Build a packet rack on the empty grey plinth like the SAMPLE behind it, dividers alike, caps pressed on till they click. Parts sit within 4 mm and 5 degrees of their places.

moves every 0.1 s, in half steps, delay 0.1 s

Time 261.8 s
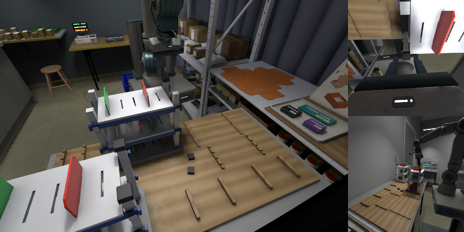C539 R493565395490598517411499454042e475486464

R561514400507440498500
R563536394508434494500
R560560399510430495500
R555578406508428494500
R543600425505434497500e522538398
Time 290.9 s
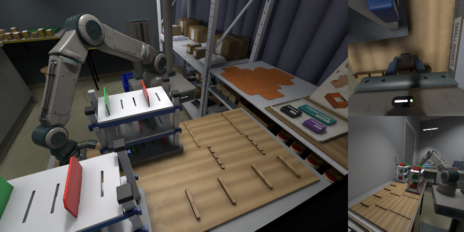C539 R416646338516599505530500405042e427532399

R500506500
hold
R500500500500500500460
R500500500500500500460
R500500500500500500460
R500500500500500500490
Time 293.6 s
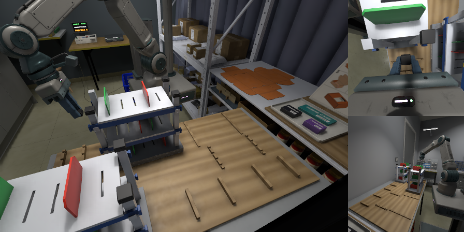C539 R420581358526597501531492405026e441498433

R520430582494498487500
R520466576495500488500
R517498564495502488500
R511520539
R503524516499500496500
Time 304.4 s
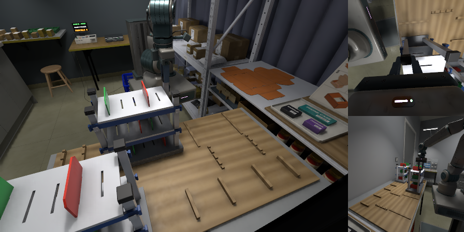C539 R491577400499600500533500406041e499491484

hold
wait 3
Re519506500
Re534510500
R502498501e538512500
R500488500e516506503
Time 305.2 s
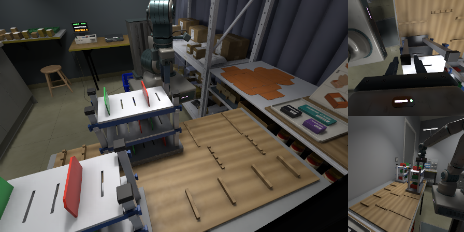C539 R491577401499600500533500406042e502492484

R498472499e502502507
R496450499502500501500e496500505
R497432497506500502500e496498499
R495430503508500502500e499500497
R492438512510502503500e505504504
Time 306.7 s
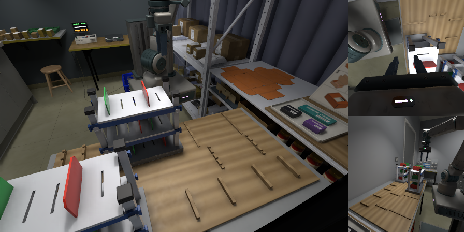C539 R489552407499600499533499406042e507497493

hold
hold
hold
hold
hold
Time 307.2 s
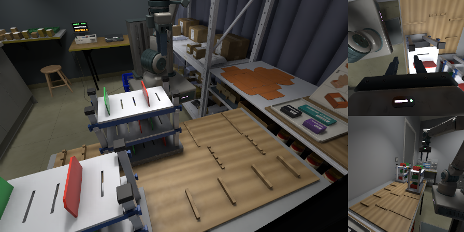C539 R489552407499600499533500406042e507497493

done
